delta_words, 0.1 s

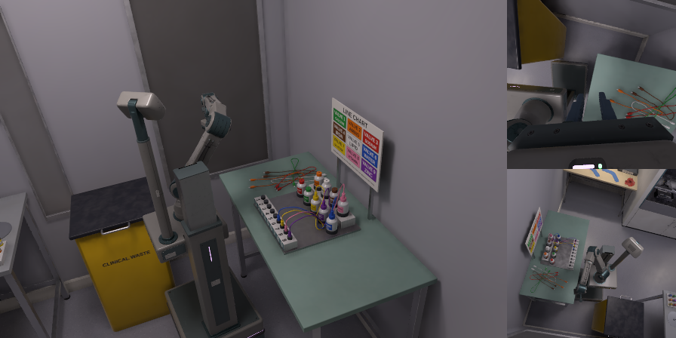R -297 1011 1970, 0 100 -1, 80 1 60, 28. Base. Camera 1295, -4 53 85, 100 9 0

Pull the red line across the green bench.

R down 23 tipaway 0 B500500500
